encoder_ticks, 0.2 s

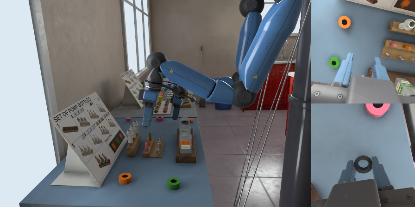R joints 16 0 95 1 -82 -6, 466 -322 51, 20 -4 -98, -17 -99 0, 36. L joints 0 15 104 0 -107 0, 554 215 210, 21 0 -98, 0 -100 0, 40. Torso joints 831. Base. Camera 416 1052 499, 12 -96 -26, -99 -11 -5
2229,2043,3129,2059,1109,1979,36,2049,2222,3232,2050,827,2049,40,831,0,0,2048

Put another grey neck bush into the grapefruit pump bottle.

2155,2007,3226,2056,1042,1992,29,2049,2223,3231,2050,828,2049,40,831,0,0,2048
